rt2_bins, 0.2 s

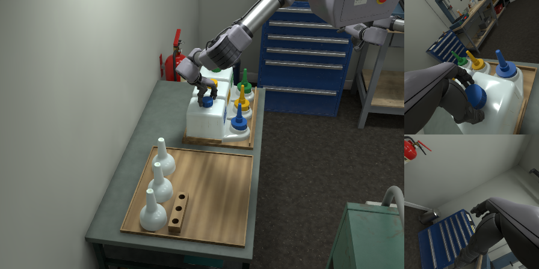R 309 -300 329, 56 -32 -77, 83 26 49, 96, tips 15 -12 123, 26 105 124, 5 106 125, -16 106 122, -40 102 103. L 255 457 199, -1 0 -100, -46 89 1, 64, tips 15 -7 124, 24 -87 125, 5 -86 125, -11 -40 63, -27 -38 58. Base. Camera -1146 998 1234, 73 -27 -63, -36 -93 -1

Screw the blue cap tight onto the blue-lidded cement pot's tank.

0 128 128 128 128 128 128 0 128 128 128 128 128 128 128 128 128 128 128 128 128 128 128 128 128 127 128 128 193 92 127 127 129 128 130 128 128 128 129 128 128 128 128 128 129 128 128 128
